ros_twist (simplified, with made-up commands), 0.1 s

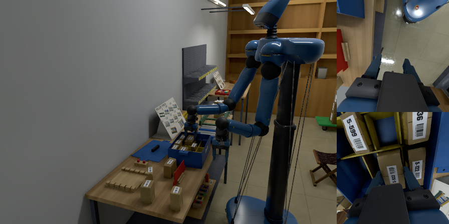R 552 1 951, 4 -1 -100, 97 -26 4, 59. L 375 395 994, 0 0 -100, -97 25 0, 62. Base. Camera 548 1733 1700, 9 -95 -30, -100 -9 -2

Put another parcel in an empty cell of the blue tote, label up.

right_twist: {linear: {x: 0.000, y: 0.004, z: -0.005}, angular: {x: 0.00, y: 0.00, z: 0.00}}
right_gripper: {position: 0.074}
left_twist: {linear: {x: 0.000, y: 0.000, z: 0.000}, angular: {x: 0.00, y: 0.00, z: 0.00}}
left_gripper: {position: 0.062}
cmd_vel: {linear: {x: 0.000, y: 0.000}, angular: {z: 0.00}}
